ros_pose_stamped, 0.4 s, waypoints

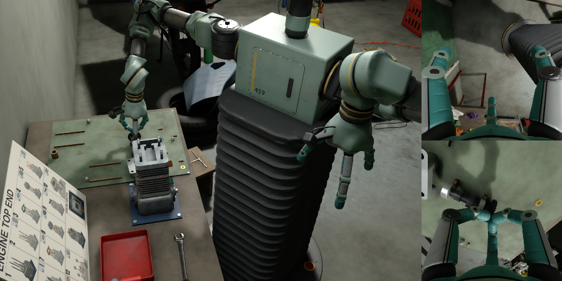R 247 -464 41, 7 -6 -100, -61 -79 0, 2, tips 0 -12 132, 6 5 130, -6 5 130. L 339 300 387, 0 0 -100, 0 -100 0, 142, tips 0 82 147, 71 -41 147, -71 -41 147. Base. Camera 993 471 971, -61 -47 -63, -63 77 3
right_pose: {position: {x: 0.2465, y: -0.4639, z: 0.0414}, orientation: {x: 0.945, y: -0.324, z: 0.043, w: 0.016}}
right_gripper: {position: 0.0020}
right_thumb: {thumb_x: 0.0000, thumb_y: -0.0115, thumb_z: 0.1323}
right_index: {index_x: 0.0057, index_y: 0.0053, index_z: 0.1301}
right_middle: {middle_x: -0.0056, middle_y: 0.0053, middle_z: 0.1303}
left_pose: {position: {x: 0.3385, y: 0.3002, z: 0.3867}, orientation: {x: 1.000, y: 0.001, z: -0.001, w: 0.001}}
left_gripper: {position: 0.1421}
left_thumb: {thumb_x: 0.0000, thumb_y: 0.0820, thumb_z: 0.1466}
left_index: {index_x: 0.0711, index_y: -0.0410, index_z: 0.1465}
left_middle: {middle_x: -0.0711, middle_y: -0.0410, middle_z: 0.1465}
base: {forward: 0.0000, left: 0.0000, turn_left: 0.000}

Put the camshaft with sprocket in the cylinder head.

right_pose: {position: {x: 0.2463, y: -0.4635, z: 0.0424}, orientation: {x: 0.945, y: -0.324, z: 0.043, w: 0.015}}
right_gripper: {position: 0.0164}
right_thumb: {thumb_x: 0.0000, thumb_y: 0.0096, thumb_z: 0.1137}
right_index: {index_x: -0.0173, index_y: -0.0098, index_z: 0.1050}
right_middle: {middle_x: 0.0167, middle_y: -0.0094, middle_z: 0.1048}
left_pose: {position: {x: 0.3391, y: 0.3006, z: 0.3864}, orientation: {x: 1.000, y: 0.001, z: -0.001, w: 0.000}}
base: {forward: 0.0002, left: -0.0003, turn_left: -0.001}
